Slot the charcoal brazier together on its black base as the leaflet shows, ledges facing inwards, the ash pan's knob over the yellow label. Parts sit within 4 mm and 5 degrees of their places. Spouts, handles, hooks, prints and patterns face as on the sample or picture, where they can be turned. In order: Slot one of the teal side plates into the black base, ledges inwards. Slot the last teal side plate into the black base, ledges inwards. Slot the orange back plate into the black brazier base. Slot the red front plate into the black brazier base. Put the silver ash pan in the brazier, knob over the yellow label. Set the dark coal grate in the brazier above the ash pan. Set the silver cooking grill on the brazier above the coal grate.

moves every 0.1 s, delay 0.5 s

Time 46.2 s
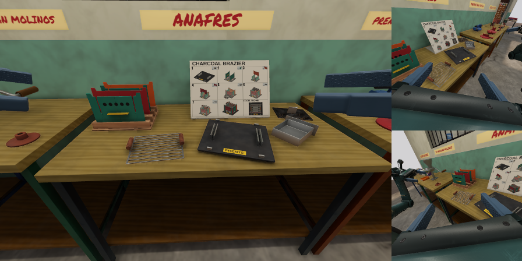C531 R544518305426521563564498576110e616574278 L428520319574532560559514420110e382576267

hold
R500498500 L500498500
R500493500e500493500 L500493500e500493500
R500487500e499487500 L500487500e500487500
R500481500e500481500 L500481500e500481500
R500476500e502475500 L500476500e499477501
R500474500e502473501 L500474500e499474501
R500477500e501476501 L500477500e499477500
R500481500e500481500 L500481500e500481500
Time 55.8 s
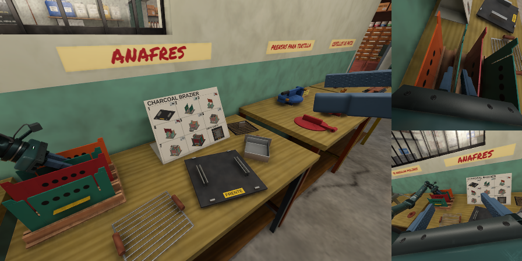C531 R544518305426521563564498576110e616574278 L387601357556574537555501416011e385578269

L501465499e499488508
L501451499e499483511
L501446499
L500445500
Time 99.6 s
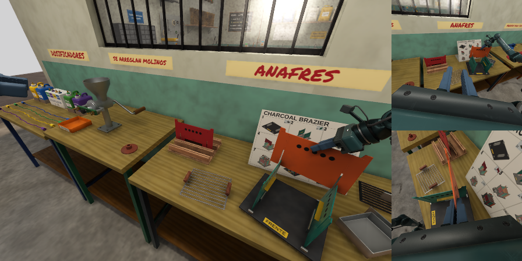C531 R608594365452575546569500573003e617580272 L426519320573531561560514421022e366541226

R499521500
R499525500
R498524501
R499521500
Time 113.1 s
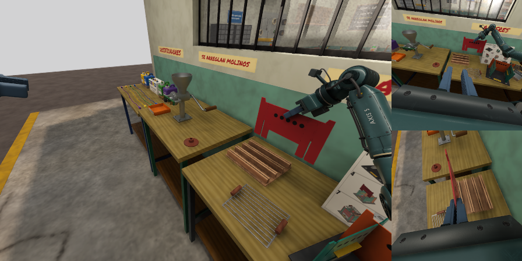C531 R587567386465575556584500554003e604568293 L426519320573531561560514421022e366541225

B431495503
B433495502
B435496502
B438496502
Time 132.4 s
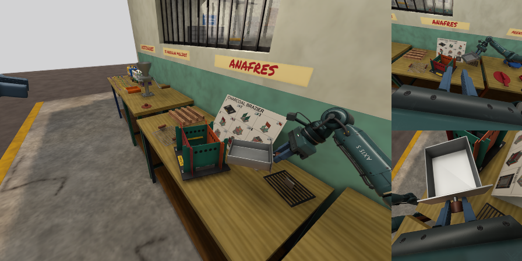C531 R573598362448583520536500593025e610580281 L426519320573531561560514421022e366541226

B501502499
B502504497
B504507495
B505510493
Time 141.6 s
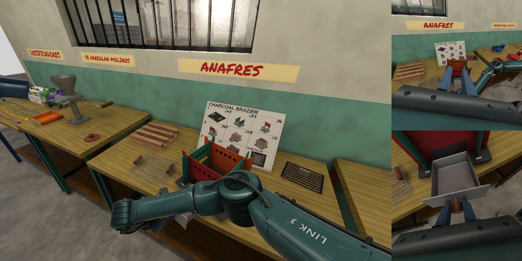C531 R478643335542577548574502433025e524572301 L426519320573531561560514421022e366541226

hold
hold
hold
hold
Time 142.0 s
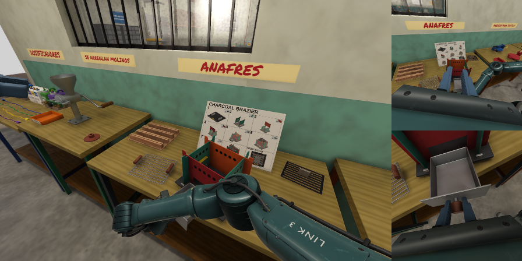C531 R478645335542577548574502433025e524572301 L426519320573531561560514421022e366541226

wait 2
R505504504502500497500
R509509508505500494500
R511510511506500494500
R512507512506500495500
R511504512
R510500512
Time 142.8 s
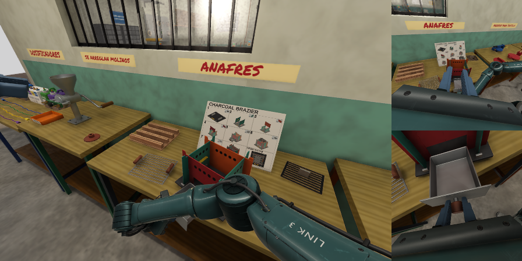C531 R479645336542577548574501433025e524573300 L426519320573531561560514421022e366541226

R513498514
R515498516501500499500
R518499519
R521499522
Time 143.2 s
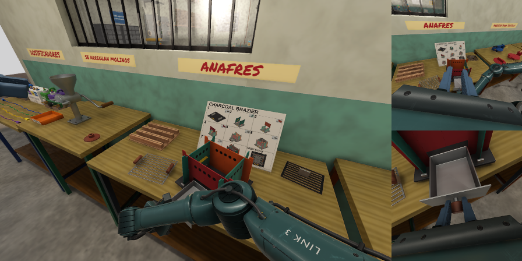C531 R484649340548570553574501433025e523575298 L426519320573531561560514421022e366541226

R522499524
R522499523501500498500
R521499523
R521499523
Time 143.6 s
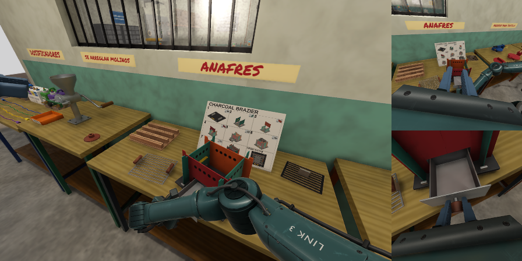C531 R489649347548570554574501433025e528574301 L426519320573531561560514421022e366541226

R518499519
R514499514
R509499510
R507500508
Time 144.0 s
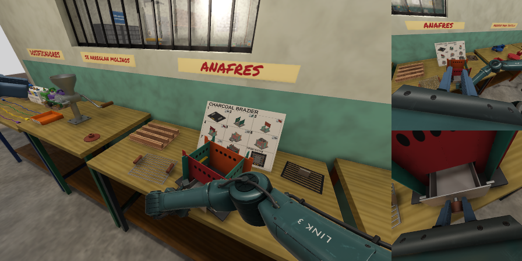C531 R499650357548569554574500433025e533573304 L426519320573531561560514421022e366541226

R505501506
R504501504
hold
R501500500
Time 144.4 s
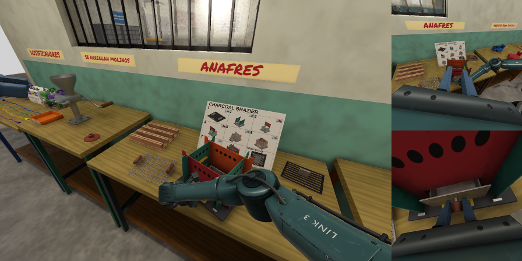C531 R506650364549569554574500433025e537573305 L426519320573531561560514421022e366541226

hold
hold
R500501500500500501519
hold
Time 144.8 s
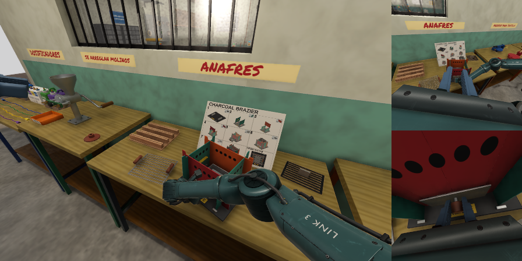C531 R508650367549568554574500433025e537573305 L426519320573531561560514421022e366541226

hold
R500500500
R499499499
R495493494
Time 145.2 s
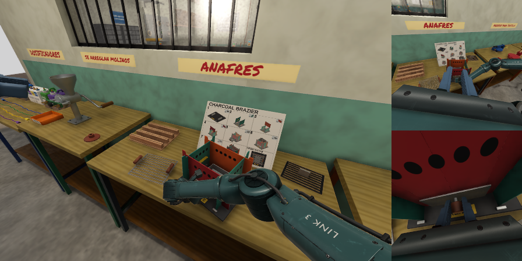C531 R508650367549568554574500433025e538573306 L426519320573531561560514421022e366541226

R489485488
R484479483
R482474481
R487465486
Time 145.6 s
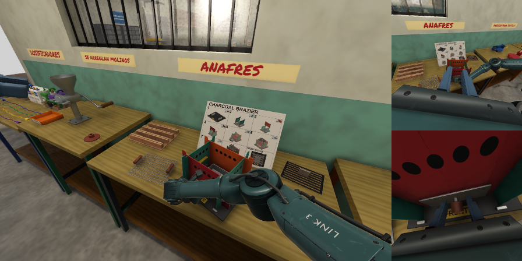C531 R508650367548569554574501433044e538573306 L426519320573531561560514421022e366541226

R495456495
R500451500
R501450500
R501452500
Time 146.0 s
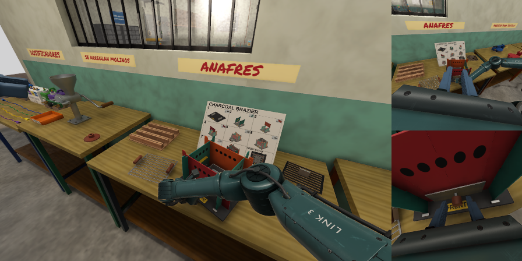C531 R503643361548569554574501433044e538568308 L426519320573531561560514421022e366541226

R500453500
R500461500
R500472500
R500486501
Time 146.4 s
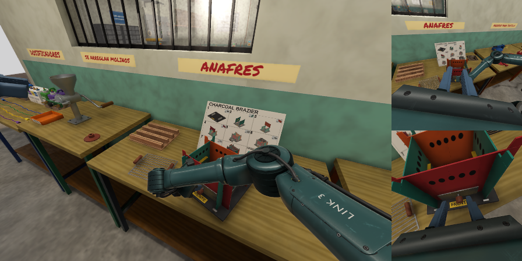C531 R501624359548569555574501433044e542556311 L426519320573531561560514421022e366541226

hold
hold
hold
hold
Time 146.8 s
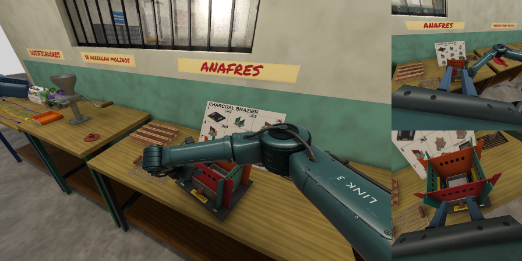C531 R501605359548569554574501433044e545546313 L426519320573531561560514421022e366541226

hold
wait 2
B501498500
B503494500
B507488501
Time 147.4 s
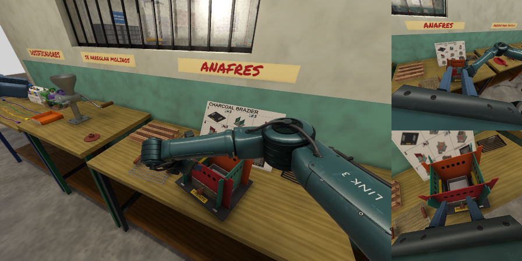C531 R501603359548569554574501433044e545546313 L426519320573531561560514421022e366541226

R501501501 B511482501
B514477501
B517472501
B519468501
B520466502
B521466502
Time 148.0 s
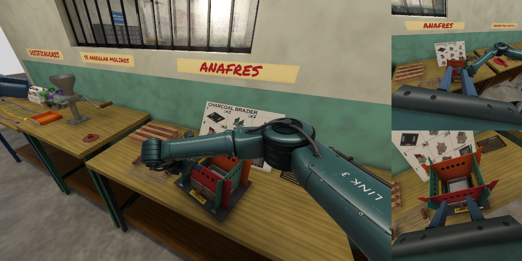C531 R501603359549568554574501433044e547546314 L426519320573531561560514421022e368541227

B521466502
B520467501
B518469501
B516473501
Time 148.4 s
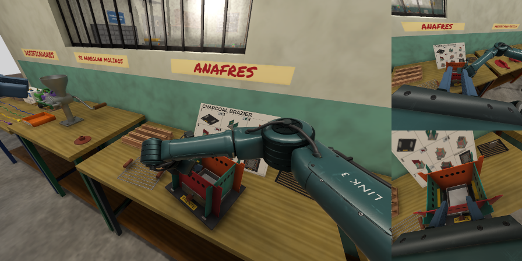C531 R501603359548569554574501433044e547546314 L426519320573531561560514421022e368541227

B514478501
B510483501
B507489501
B503495500
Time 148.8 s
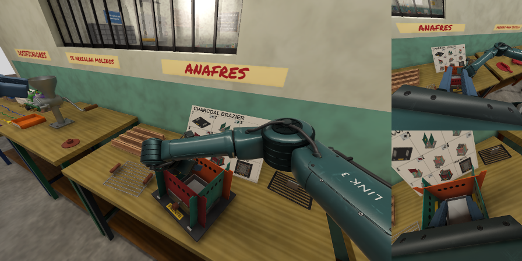C531 R501603359548569554574501433044e546546314 L426519320573531561560514421022e367541226

hold
hold
hold
hold
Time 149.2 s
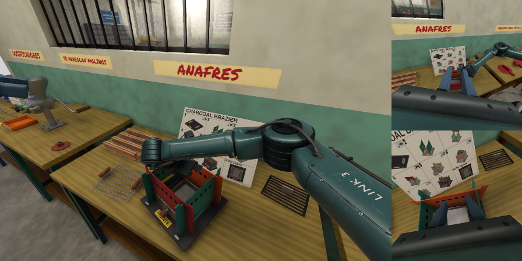C531 R501603359548569554574501433044e545546313 L426519320573531561560514421022e366541226

R510501511499495501486
R521501523498489501500
R530501531498485501500
R534502533498483502500
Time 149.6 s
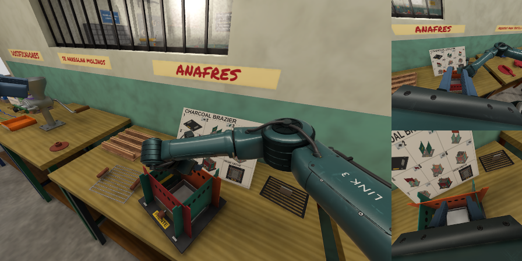C531 R501603359548569554574501433044e545546313 L426519320573531561560514421022e366541226

R537503532497481502500
R537503529497481502500
R538503525497482501500
R538504522497481501500
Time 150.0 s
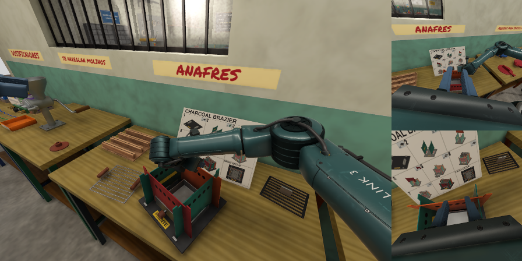C531 R507604365542570558581500441030e556544314 L426519320573531561560514421022e366541226

R538505518497481501500
R539506516496482500500e537498485
R538507512496482500500e532498485
R539507509497481500500e532499483
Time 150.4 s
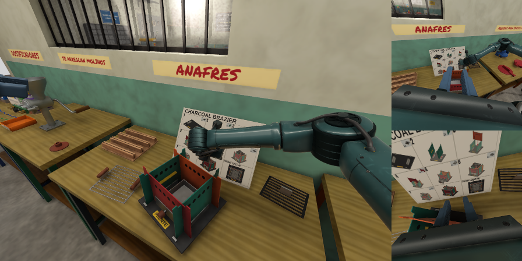C531 R523605379523574563594500466030e577543311 L426519320573531561560514421022e366541226

R540508505497481500500
R541508502497481500500
R542510499497481499500
R542511496497481498500
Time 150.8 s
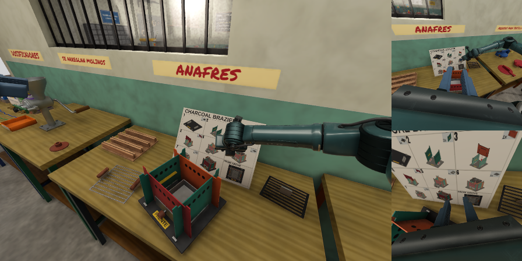C531 R540608386505578562600500493030e594542305 L426519320573531561560514421022e366542226

R542513492497481498500
R542515489497481498500
R543517486497481498500
R543520483497481498500
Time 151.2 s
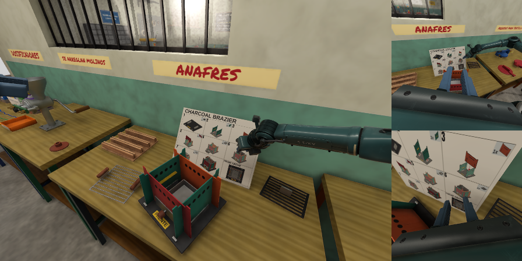C531 R557611388487581557598501521030e606544297 L426519320573531561560514421022e366541226

R542523480497481498500
R541527478498482497500
R538533478498484497500
R532537481498486498500
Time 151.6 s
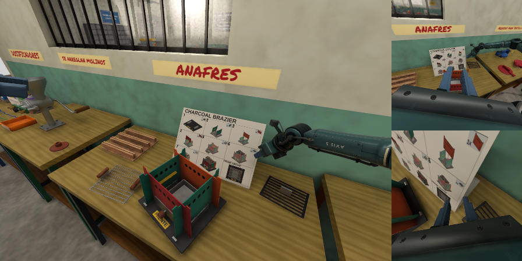C531 R576617384474584548588500548030e614550289 L426519320573531561560514421022e366541226

R521535487499490499500
R511530492500495499500
R504521496500498499500
R502511499500499499500
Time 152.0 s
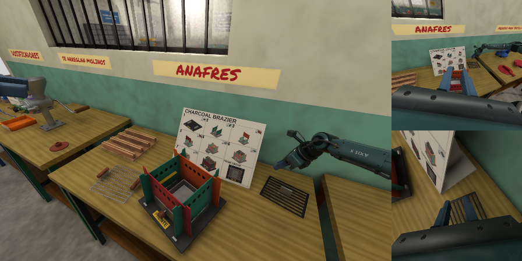C531 R594628375465587536572500569030e618557284 L426519320573531561560514421022e366541226

hold
R500501500
hold
hold
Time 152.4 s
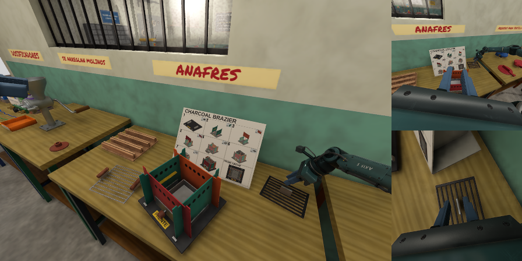C531 R602642370462588530563501577030e615564285 L426519320573531561560514421022e366541226

R498509500
R496519500
R497523500
R499521500500501500500
R499518500
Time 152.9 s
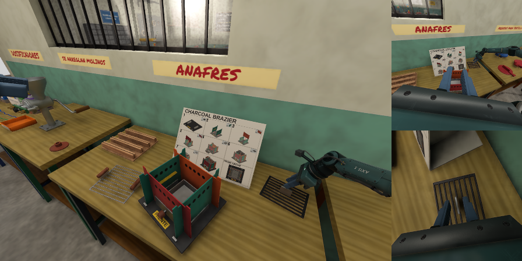C531 R602644370462588530563500578030e614565286 L426519320573531561560514421022e366541226

R500513500
R500507500
hold
hold
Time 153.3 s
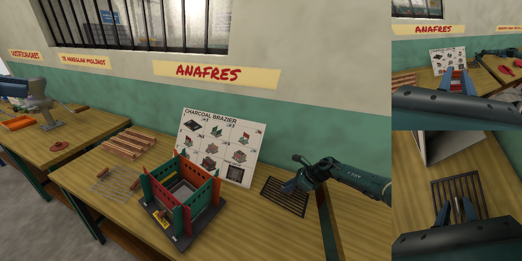C531 R601653370462588530563501578030e610570287 L426519320573531561560514421022e366541226

R500500500500500500470
hold
hold
hold
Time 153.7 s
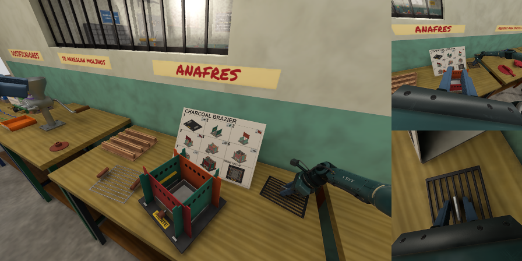C531 R601656370463588530563501577030e608573288 L426519320573531561560514421022e366541226

hold
hold
R500498500
R500490500
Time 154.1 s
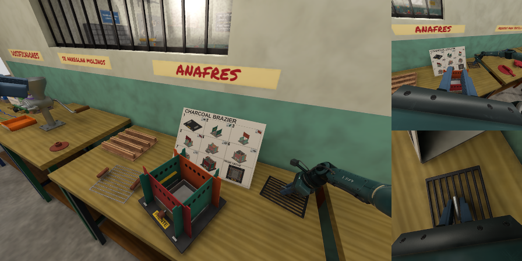C531 R601656370463588530563501577007e608573288 L426519320573531561560514421022e366541226

R500479501
R500469501
R500465500
R501470500e512480495
R500479500
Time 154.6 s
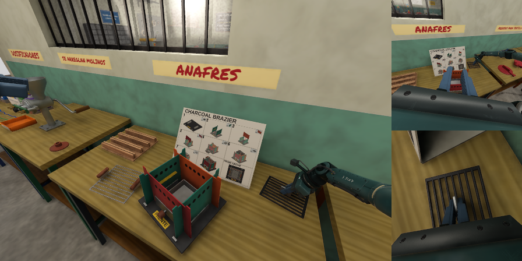C531 R601656369463588530563501578006e609572288 L426519320573531561560514421022e366541226

R500487500
R500492500
hold
R500498500
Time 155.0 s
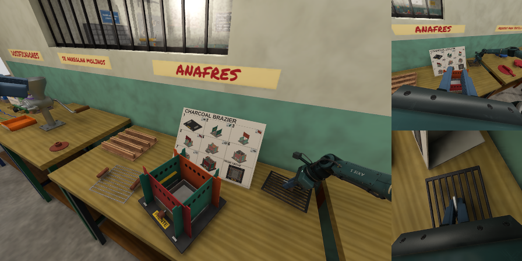C531 R601644370463588530563501577006e615563285 L426519320573531561560514421022e366541226

hold
hold
hold
hold
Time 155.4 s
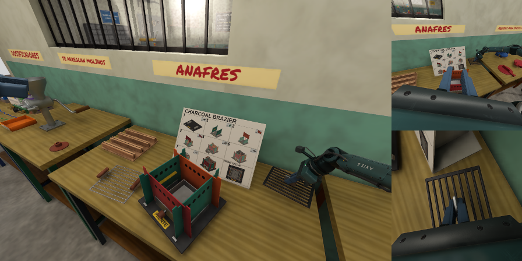C531 R601639370463588530563501577006e616561284 L426519320573531561560514421022e366541226

R499498499
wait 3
R496485496
R491471490
R483465480
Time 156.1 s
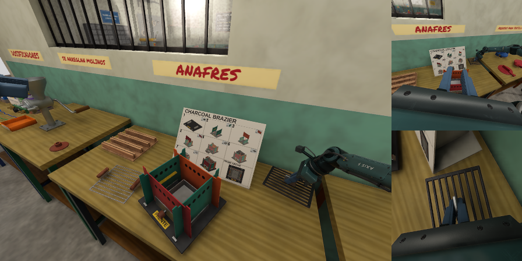C531 R601639370463588530563501577006e617561284 L426519320573531561560514421022e366541226

R475467471
R468471467
R465475466
R461478467500501501500
R459481468
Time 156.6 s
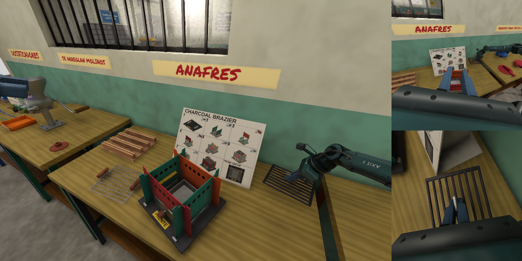C531 R598631367463588530564500577006e622555278 L426519320573531561560514421022e366541225

R457484471
R455485474500500500500
R453485477500501500500e497494508
R451486481
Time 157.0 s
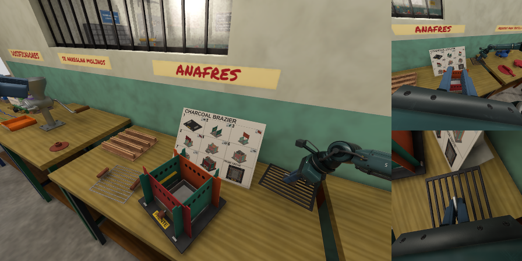C531 R584619352463588530564500577006e629549267 L426519320573531561560514421022e366541226

R449488486
R448489490499501501500
R447490495
R446491500
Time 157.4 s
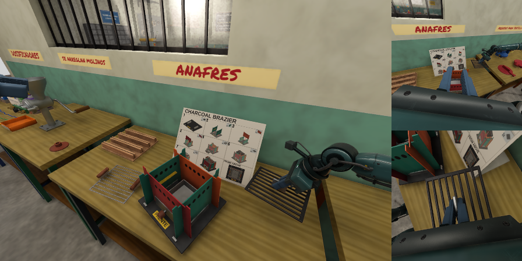C531 R565613340464588531565499576006e630547266 L426519320573531561560514421022e366541226

R447492506500501500500e468496542
R448493510e461495542
R449494515e458498538
R450496519e457500534
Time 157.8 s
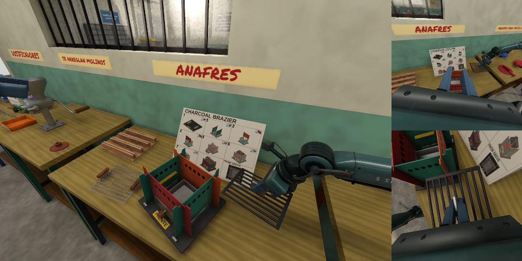C531 R543608335464588532566500575006e623546278 L426519320573531561560514421022e366541226

R452497522500501501500e455500530
R453498525e454500526
R455499528501501500500
R458500529501501500500
